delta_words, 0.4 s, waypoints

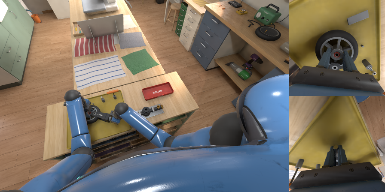R -203 803 293, -37 93 9, -22 0 -97, 13. L -383 783 332, 0 100 0, 22 0 97, 39. Base. Camera 840, 0 86 51, 100 0 0

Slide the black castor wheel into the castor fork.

R right 1 away 1 tipaway 0 close 13 L right 20 tipaway 0 close 10 B500500500
